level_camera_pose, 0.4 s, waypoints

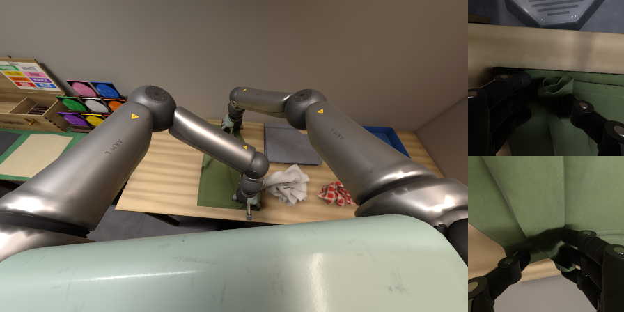R -15 685 607, -11 94 32, -99 -14 6, 36, tips 0 -27 145, 23 24 147, 0 27 146, -23 24 146. L 53 688 189, 0 100 0, -100 0 10, 35, tips 0 26 145, 23 -25 147, 0 -26 146, -23 -23 146. Base. Head -5 58. Camera 1478, 0 85 53, 100 0 0
R496671402489594532401486506036t500500500i500500500m500500500r500500500 L513672297500600500400500510035t500500500i500500500m500500500r500500500 B500500500 E500500

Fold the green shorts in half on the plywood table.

R498671402488594532401485506041t500497500i500505500m500501500r500505500 L514672297499600500401499510040t500503500i500497500m500498499r500496500
